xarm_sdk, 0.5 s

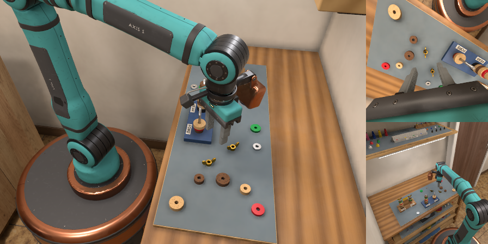R 521 -165 137, 0 1 -100, -62 78 1, 50. Camera 496 -712 712, -8 70 -71, 99 12 0
arm.set_servo_cartesian([520.9, -165.3, 136.7, 179.6, 0.4, -141.7])
arm.set_gripper_position(383)

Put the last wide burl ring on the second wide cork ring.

arm.set_servo_cartesian([549.5, -229.4, 62.1, 180.0, 0.0, -140.0])
